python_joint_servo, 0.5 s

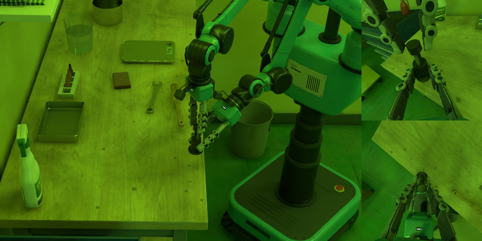R joints -15 65 98 0 90 -149, 752 20 172, -1 0 -100, -26 -96 0, 34. L joints -15 56 159 -14 31 17, 745 21 91, 86 -10 -50, -11 -99 0, 30. Torso joints 282. Camera 1819 966 1275, -57 -55 -61, -70 71 2
right.servo_j([-0.269, 1.142, 1.707, 0.000, 1.572, -2.607])
right.gripper.move(0.034)
left.servo_j([-0.263, 0.974, 2.780, -0.252, 0.536, 0.293])
left.gripper.move(0.030)
torso.move(0.282)

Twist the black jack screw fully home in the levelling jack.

right.servo_j([-0.268, 1.146, 1.702, 0.002, 1.575, -2.413])
right.gripper.move(0.020)
left.servo_j([-0.264, 0.973, 2.782, -0.254, 0.534, 0.295])
left.gripper.move(0.020)
